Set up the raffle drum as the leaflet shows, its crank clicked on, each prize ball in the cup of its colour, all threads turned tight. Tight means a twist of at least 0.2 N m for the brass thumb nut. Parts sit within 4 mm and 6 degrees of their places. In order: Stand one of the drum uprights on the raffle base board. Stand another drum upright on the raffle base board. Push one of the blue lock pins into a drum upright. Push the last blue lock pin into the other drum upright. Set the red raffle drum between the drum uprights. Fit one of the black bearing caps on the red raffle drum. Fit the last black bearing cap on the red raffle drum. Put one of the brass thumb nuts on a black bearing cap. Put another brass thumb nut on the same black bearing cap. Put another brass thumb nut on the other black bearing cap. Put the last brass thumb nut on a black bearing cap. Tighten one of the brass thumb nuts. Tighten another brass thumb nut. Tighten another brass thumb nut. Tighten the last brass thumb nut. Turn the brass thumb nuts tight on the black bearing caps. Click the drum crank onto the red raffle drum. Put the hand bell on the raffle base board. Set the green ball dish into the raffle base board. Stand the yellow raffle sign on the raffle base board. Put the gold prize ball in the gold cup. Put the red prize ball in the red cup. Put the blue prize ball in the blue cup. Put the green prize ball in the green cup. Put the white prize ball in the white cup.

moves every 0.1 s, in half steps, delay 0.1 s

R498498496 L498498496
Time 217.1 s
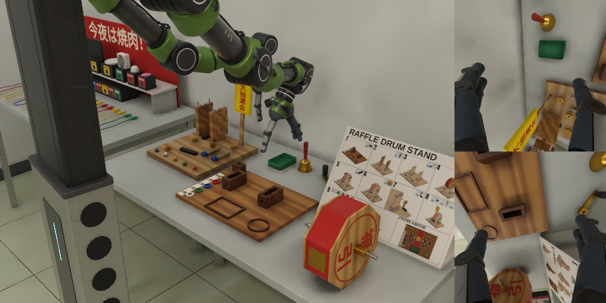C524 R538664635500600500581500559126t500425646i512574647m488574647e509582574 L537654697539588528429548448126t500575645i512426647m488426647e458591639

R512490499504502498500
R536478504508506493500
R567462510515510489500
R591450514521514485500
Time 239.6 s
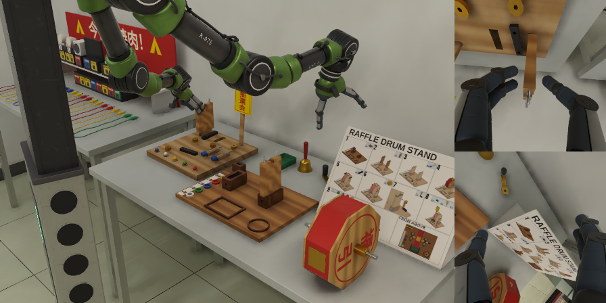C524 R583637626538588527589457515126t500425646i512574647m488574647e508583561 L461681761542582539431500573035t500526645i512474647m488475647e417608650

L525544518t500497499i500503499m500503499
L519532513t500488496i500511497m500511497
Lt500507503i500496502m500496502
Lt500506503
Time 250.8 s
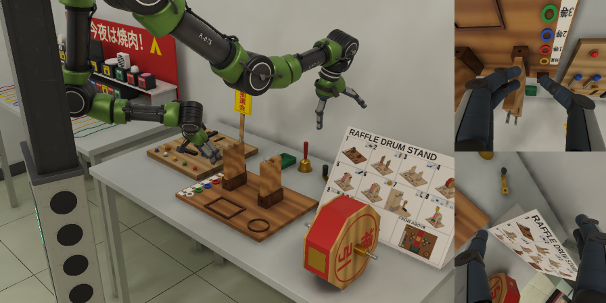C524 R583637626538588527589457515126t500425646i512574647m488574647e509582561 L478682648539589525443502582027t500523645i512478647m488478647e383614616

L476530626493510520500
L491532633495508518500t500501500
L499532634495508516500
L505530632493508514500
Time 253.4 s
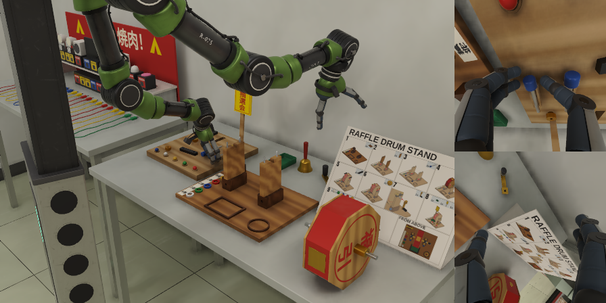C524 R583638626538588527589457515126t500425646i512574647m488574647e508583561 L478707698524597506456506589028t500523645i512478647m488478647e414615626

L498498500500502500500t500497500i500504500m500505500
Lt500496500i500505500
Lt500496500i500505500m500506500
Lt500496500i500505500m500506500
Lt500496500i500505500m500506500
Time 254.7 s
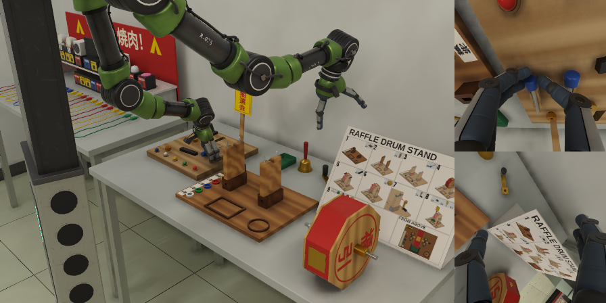C524 R583638626538588527589457515126t500425646i512574647m488574647e508583561 L478707698524597506456506590012t500519646i512493647m488485646e414615626

Lt500473486i500518489m500522490
L500498498t500480490i500512493m500520491
Lt500486494i500502500m500520492
Lt500485493i500503499m500522490
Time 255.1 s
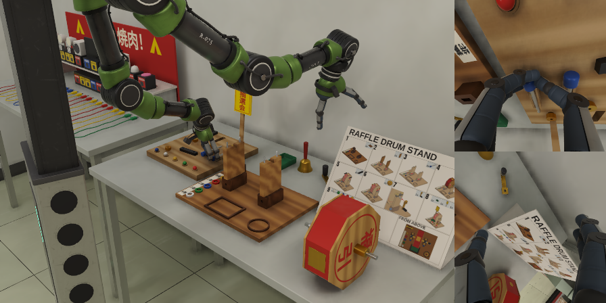C524 R583638626538588527589457515126t500425646i512574647m488574647e508583561 L478707698524597506456506590000t500513643i512505640m488485647e414615627

L500496496t500482491i500505497m500524489
L500484496t500479489i500508495m500526487
L500468496t500476487i500509494m500528485
L500448494m500529486
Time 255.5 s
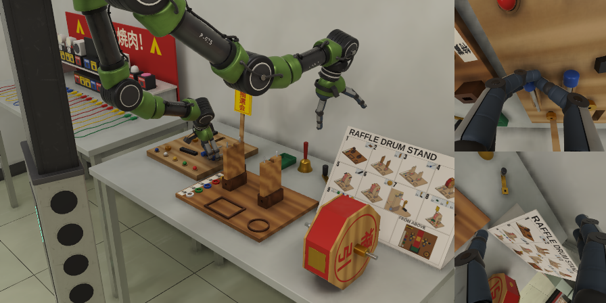C524 R583638626538588527589457515126t500425646i512574647m488574647e508583561 L478706698524597506457506590000t500512643i512506640m488485647e414615626

L499430488t500480490i500506497m500527487
L502410470502502502500t500486494i500502499m500523489
L505394450504506502500t500491497i500498502m500519492
L511388427504510502500t500489496i500500501m500521491
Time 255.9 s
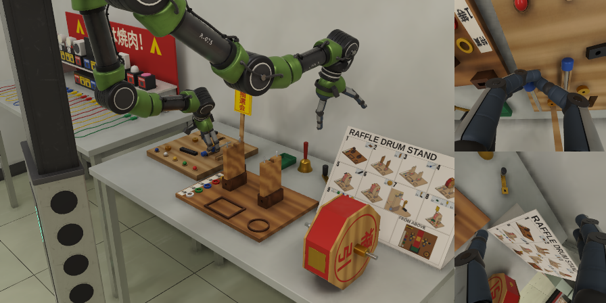C524 R583638626538588527589457515126t500425646i512574647m488574647e508583561 L478694696524597506457505590000t500512643i512506640m488485647e410615623

L514388413504512500500t500485494i500503499m500523490
L520396401506514500500t500482491i500505496m500525488
L523402392506514498500t500479489i500507495m500527486
L527410386506516496500t500477488i500509495m500529485
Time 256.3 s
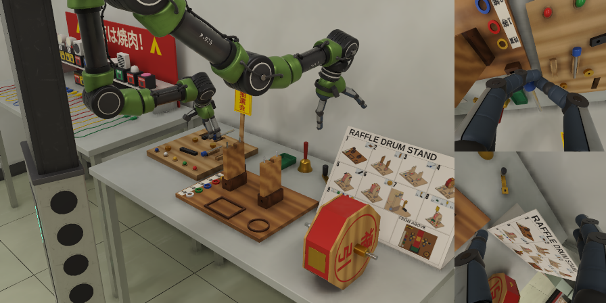C524 R583638626538588527589457515126t500425646i512574647m488574647e509582561 L481676682524597508463501593000t500512643i512506640m488485647e402616616

L528416382506518494500i500508495m500530484
L530424378506520494500
L532432374505520492500
L534442370505520492500
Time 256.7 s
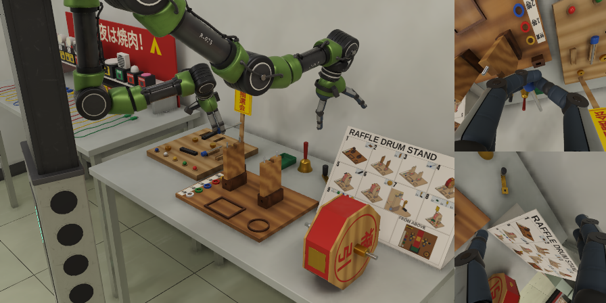C524 R583638626538588527589457515126t500425646i512574647m488574647e509582561 L486663662528596509472499596000t500512643i512507640m488485647e394615613

L537452365505522490500
L539466361505522490500
L539480359505522490500
L539496359503518490500
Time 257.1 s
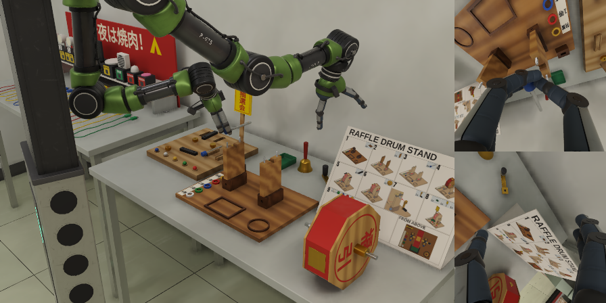C524 R583638626538588527589457515126t500425646i512574647m488574647e509582561 L493655641534594510484496599000t500512643i512507640m488485647e391615616

L537510359503516490500
L533528360501514492500
L529544364499510492500t500478489m500531483
L524564370
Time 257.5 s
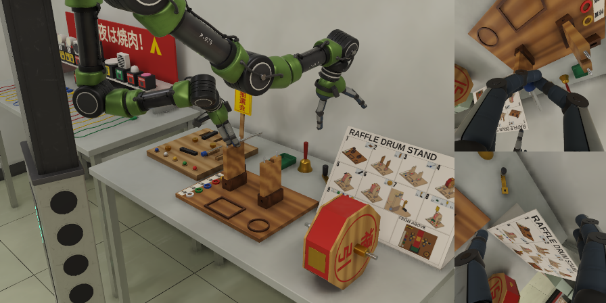C524 R583638626538588527589457515126t500425646i512574647m488574647e509582561 L499657618539592509492494600000t500512643i512507640m488485647e395615618

L518580381
L509598395496494500500
L502610412494488502500
L492622432492480507500
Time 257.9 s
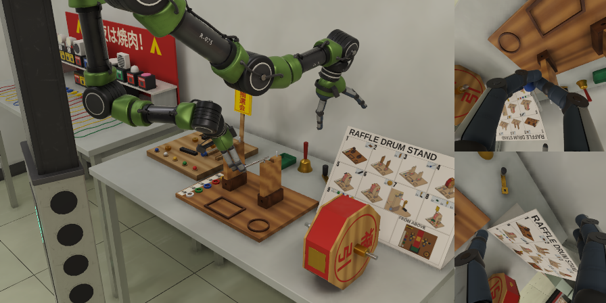C524 R583638626538588527589457515126t500425646i512574647m488574647e509582561 L503671599541591508492495600000t500512643i512507640m488485647e403616616

L485630451491474509500
L476630474489468513500
L473622490487466513500
L472602502489466513500
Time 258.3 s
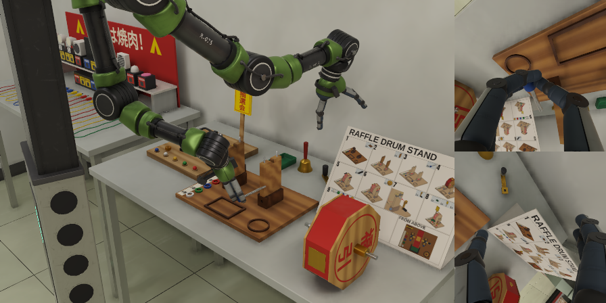C524 R583638626538588527589457515126t500425646i512574647m488574647e509582561 L500692591535593509477499597000t500512643i512507640m488485647e412615611

L477580510491470511500
L489552515493478509500t500479490m500532482
L501530518494486506500
L505514516
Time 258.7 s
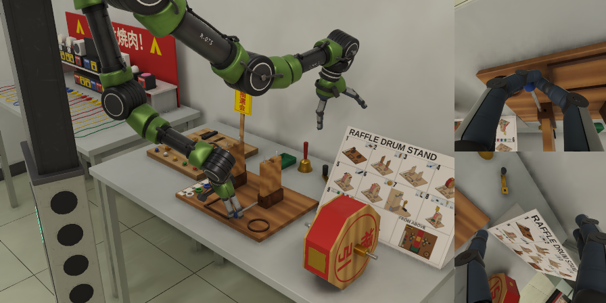C524 R583638626538588527589457515126t500425646i512574647m488574647e509582561 L497705592528596509461502592000t500512643i512507640m488485647e419614607

Lt500484493i500504498m500528485
Lt500490497i500500501m500524489
Lt500495499i500496502m500520491
Lt500494499
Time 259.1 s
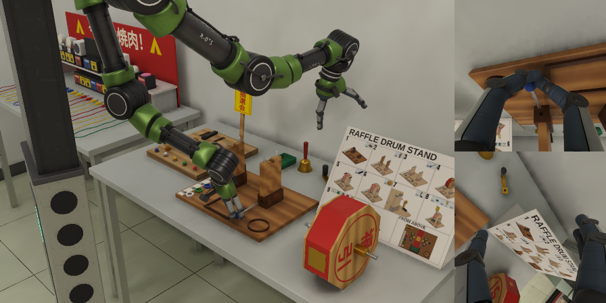C524 R583638626538588527589457515126t500425646i512574647m488574647e508582561 L498707594526596509460503591001t500514644i512506641m488486647e421613607

Lt500490497i500498501
L498498500t500484493i500503498m500522489
L502498504t500482492i500505498m500522489
L504498506t500481492m500523489
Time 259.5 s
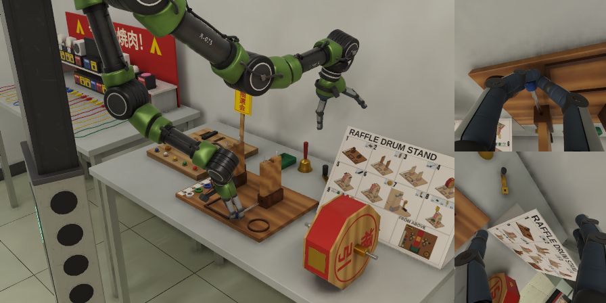C524 R583638626538588527589457515126t500425646i512574647m488574647e508582561 L498707594526596509460503591002t500515645i512505641m488487646e421613607

L507498510500502500500t500485494i500502500m500522490
L507498510t500490497i500498502m500518492
L507498512i500498501
L509498511500502500500t500489496i500499500m500519491
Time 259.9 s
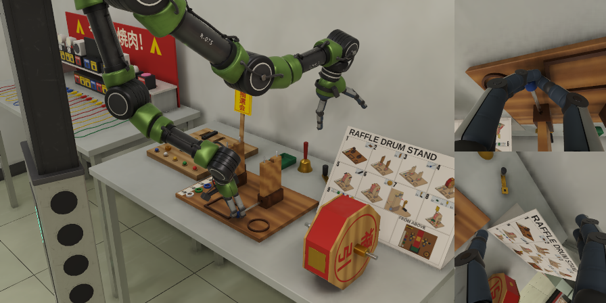C524 R583638626538588527589457515126t500425646i512574647m488574647e509582561 L500707596526596508460503592002t500515646i512506642m488487646e422613607

L509498511t500485493i500502498m500521490
L509498509t500481491i500504497m500523488
L509498509t500482492
L509498509t500487495i500501500m500521490
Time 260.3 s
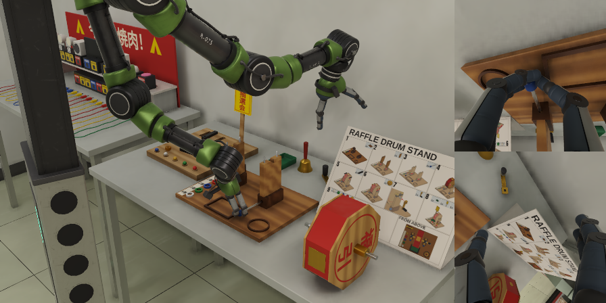C524 R583638626538588527589457515126t500425646i512574647m488574647e509582561 L501706598526596508461503592001t500514645i512507640m488486646e423613607

L509498509t500491497i500498502m500518492
L509498509t500489496i500499501m500520491
L509498509t500490496i500498501m500518492
L511498511t500485494i500502499m500521490
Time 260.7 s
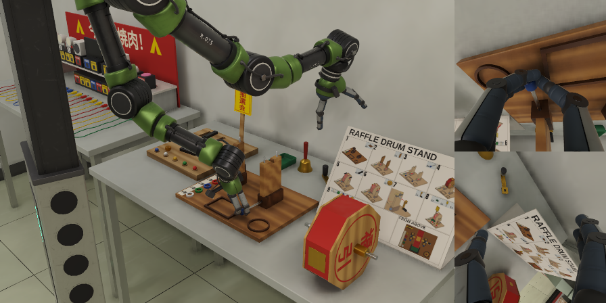C524 R583638626538588527589457515126t500425646i512574647m488574647e508582561 L503706599526596508461503592002t500515646i512506641m488487646e424613608

L511498511t500482492i500504498m500524489
L509498509
L509498509t500484493i500502498m500523489
L509498509t500490496i500498501m500519492
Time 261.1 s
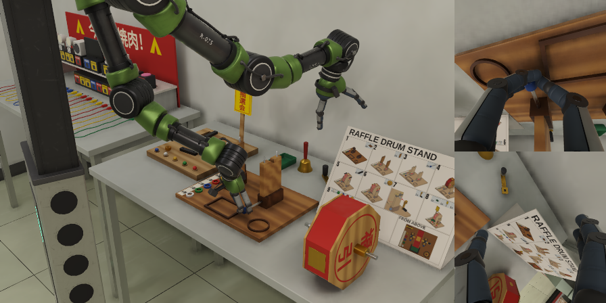C524 R583638626538588527589457515126t500425646i512574647m488574647e508582561 L505706601526596508461503592001t500514645i512507641m488486646e425613608

L509498511
L509500509
L509500509
L509498509t500486494i500501499m500521490
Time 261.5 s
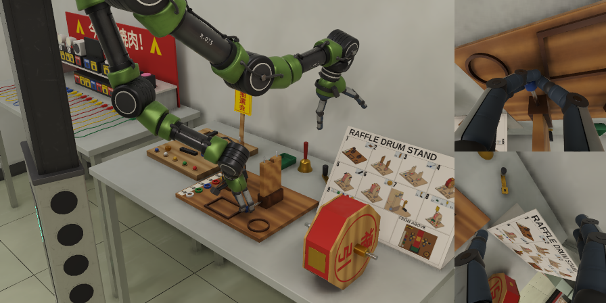C524 R583638626538588527589457515126t500425646i512574647m488574647e508582561 L507706603526596508461503592002t500515645i512506641m488487646e426612608

L511498509t500483493i500503498m500523489
L511498511t500481492i500504498m500524488
L511498511t500487495i500500501m500520491
L509498509t500489496i500499501
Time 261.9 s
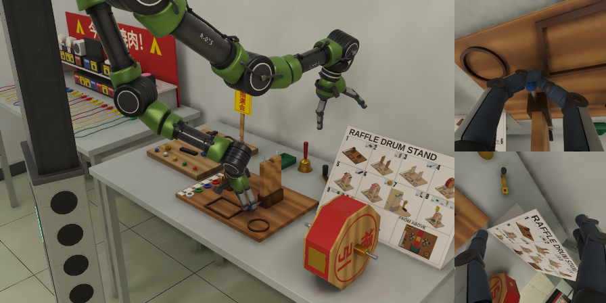C524 R583638626538588527589457515126t500425646i512574647m488574647e508582561 L509706604526596508461503592001t500514645i512507641m488486646e428612608

L509498509t500490497i500498501m500519492
L507498510
L509498509t500489496
L509498509t500486494i500501499m500521490
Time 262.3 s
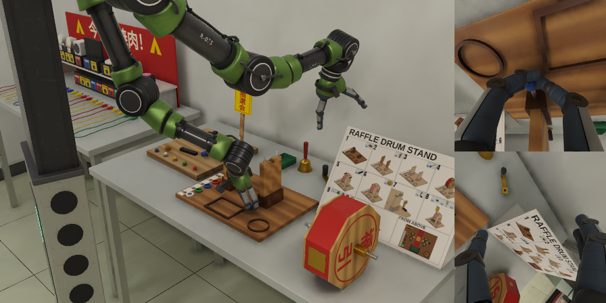C524 R583638626538588527589457515126t500425646i512574647m488574647e508583561 L510706606526596508461503592002t500515646i512506641m488487646e429612608

L511498511t500483492i500504498m500523489
L509498511t500481491i500505497m500524488
L509500509t500487495i500501500m500521491
L509500509t500490496i500498501m500519491
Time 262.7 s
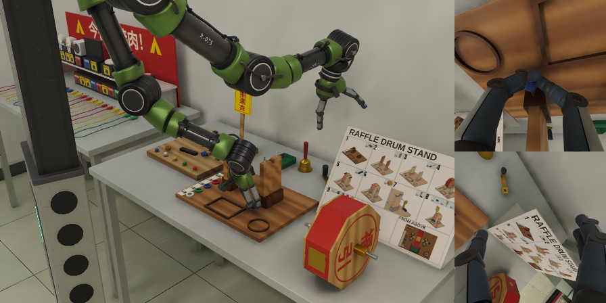C524 R583638626538588527589457515126t500425646i512574647m488574647e508583561 L512706608526596508461503592000t500514645i512507641m488486646e431611608

L509498509
L509498511m500519492
L509498511t500489496
L509498511t500486494i500502499m500522490
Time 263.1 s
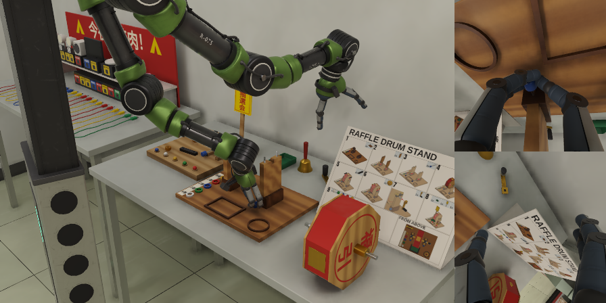C524 R583638626538588527589457515126t500425646i512574647m488574647e508583561 L514706610526596508461503592001t500515645i512506641m488486646e433611608

L509498511t500483492i500504498m500524488
L509498511t500482492m500525488
L509498511t500486494i500502499m500523489
L509498511t500491497i500498501m500519491
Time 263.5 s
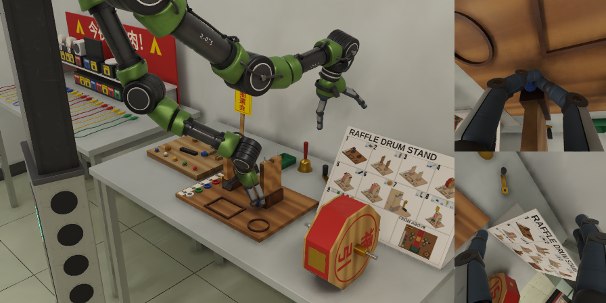C524 R583638626538588527589457515126t500425646i512574647m488574647e508583561 L516706611526596508461503592000t500514645i512507641m488486647e434610608

L509498509
L505500508t500487495i500501500m500521490
Lt500484493i500503498m500524488
L500498504t500481491i500505497m500526487
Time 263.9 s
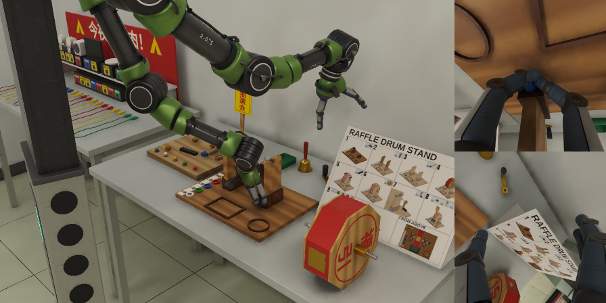C524 R583638626538588527589457515126t500425646i512574647m488574647e508583561 L517707613526596508461503592001t500514645i512506641m488486647e436609609

Lt500479490i500507496m500529485
Lt500476488i500509495m500531484
Lt500476487i500509494m500532482
L498498500
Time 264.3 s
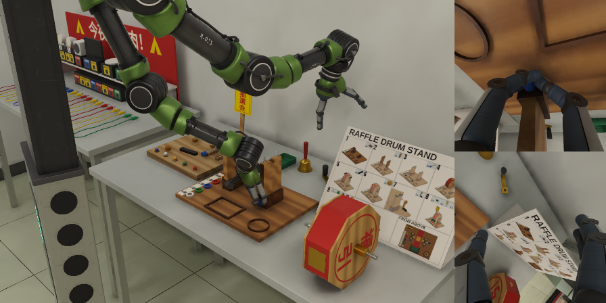C524 R583638626538588527589457515126t500425646i512574647m488574647e508582561 L517707613526596508461503592000t500513645i512508640m488485647e436609609

hold
hold
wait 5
Lt500481491i500507496m500527487
L500498502t500493497i500502498m500511496
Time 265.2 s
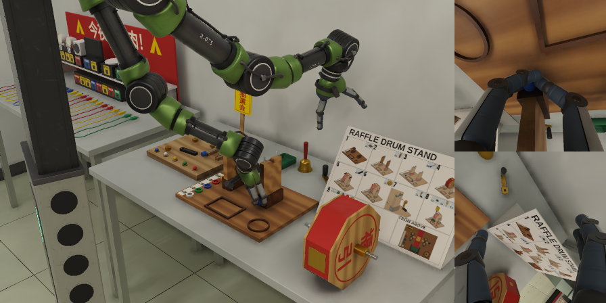C524 R583638626538588527589457515126t500425646i512574647m488574647e508583561 L517707613526596508461503592000t500513645i512508640m488485647e436609609

Lt500501500i500499500m500499500
L498494500t500503500i500497500m500499500
L489474493t500504500i500496500m500498500
L473454490t500505500i500495500m500497499
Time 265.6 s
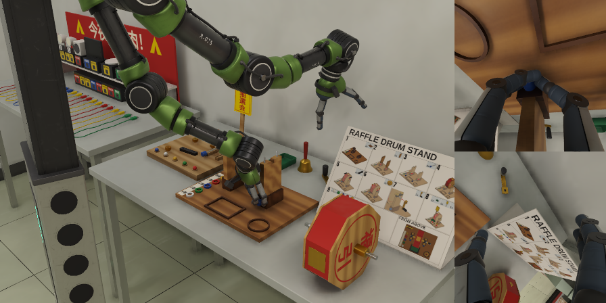C524 R583638626538588527589457515126t500425646i512574647m488574647e508583561 L517706613526596508461503592003t500515645i512506640m488482647e436609609

L444442504498498500500t500509500i500479504m500492499
L415444526496498502500t500506501i500477506m500496500
L395458553i500480505m500498500
L387474574i500489503
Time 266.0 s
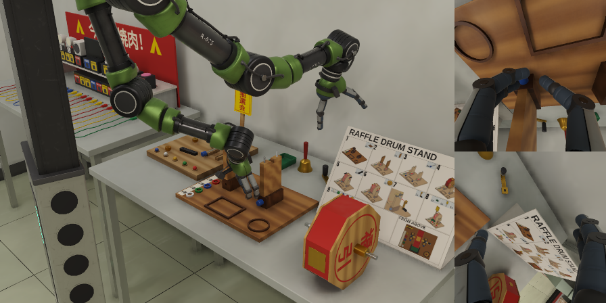C524 R583638626538588527589457515126t500425646i512574647m488574647e508583561 L508698614526596507460504592023t500522645i512487644m488477647e424613611

L386486590498500500500i500494501
L392492599498502498500
L399492607500504498500
L407492612502504500500
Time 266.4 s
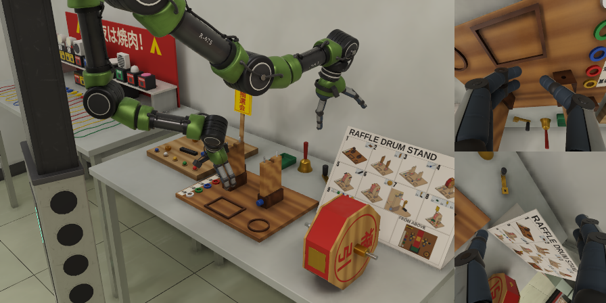C524 R583637626538588527589457515126t500425646i512574647m488574647e509582561 L490695629526597505461506592028t500523646i512479646m488477647e402616616

L418492618
L428494623
L440496630502498502500
L451498638502496504500
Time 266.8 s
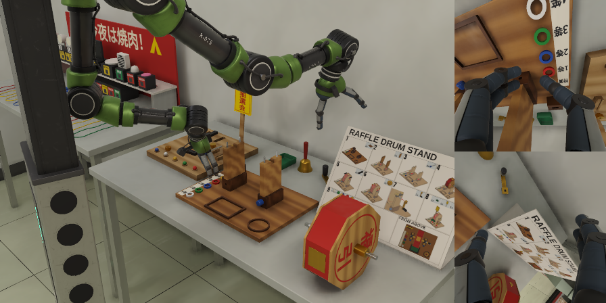C524 R583637626538588527589457515126t500425646i512574647m488574647e509582561 L477694649526597505462505592028t500523646i512478646m488477647e388615614

L463500641502494504500
L471500644500492502500
L475500644500492502500
L478498646500492500500
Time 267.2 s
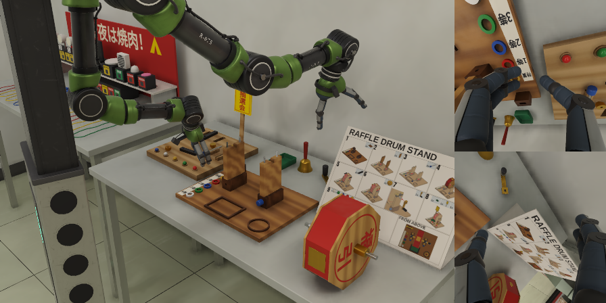C524 R583638626538588527589457515126t500425646i512574647m488574647e509582561 L470694672524597505459505591028t500523646i512478646m488477647e391615610

L479496642500492500500
L483494633
L484494619
L485494601502498500500
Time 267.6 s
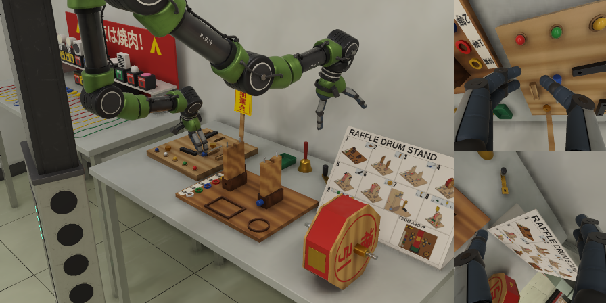C524 R583638626538588527589457515126t500425646i512574647m488574647e509582561 L467694695524597505456506590028t500523646i512478646m488477647e401616615

L487496577
L490496557
L494496532502500500500
hold
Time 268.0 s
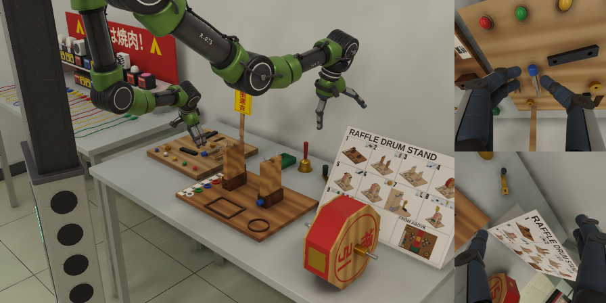C524 R583638626538588527589457515126t500425646i512574647m488574647e508582561 L465694708524597505456506589028t500523646i512478646m488477647e407615622

L498496504
L498498500
hold
hold
L504518498
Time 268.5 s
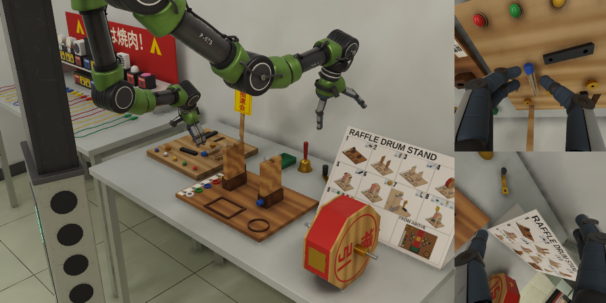C524 R583638626538588527589457515126t500425646i512574647m488574647e508583561 L464694709524597506456505589028t500523646i512478646m488477647e408615623

L508538497
L512556497
L514560497
L514552499
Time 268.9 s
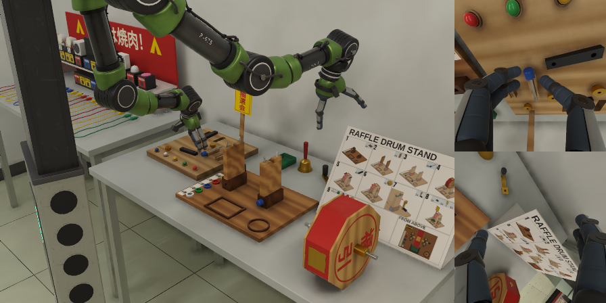C524 R583638626538588527589457515126t500425646i512574647m488574647e508582561 L466700709524597506456505589028t500523646i512478646m488477647e410615625

L510540497
L506524498
hold
hold
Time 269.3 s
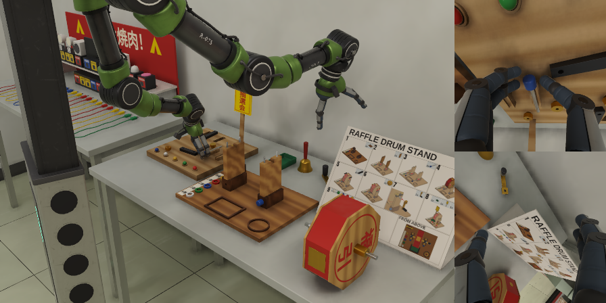C524 R583638626538588527589457515126t500425646i512574647m488574647e508583561 L468707709524597506456505589028t500523646i512478646m488477647e413614629

L498498498
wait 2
Lt500495500i500504500m500505500
hold
Lt500495500m500505500
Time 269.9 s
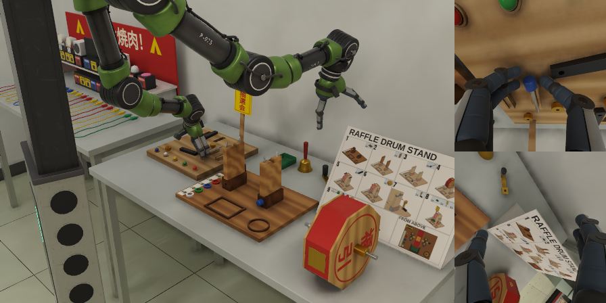C524 R583638626538588527589457515126t500425646i512574647m488574647e508582561 L468707709524597506456505589026t500522646i512479646m488478647e413614629

Lt500495500i500504500m500505500
Lt500495500i500504500m500505500
Lt500495500i500504500m500505500
Lt500500499i500504501m500500499
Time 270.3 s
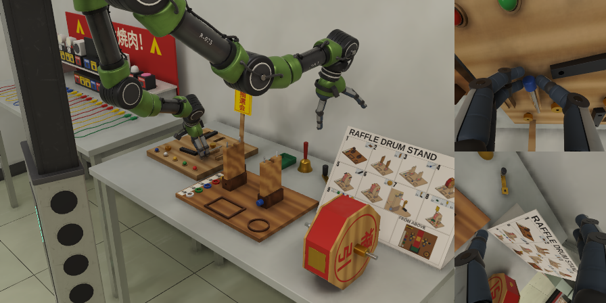C524 R583637626538588527589457515126t500425646i512574647m488574647e508583561 L468707709524597506456505589015t500516646i512484646m488484647e413614629

Lt500501499i500504500m500500499
Li500505500
Li500505500
Li500505500
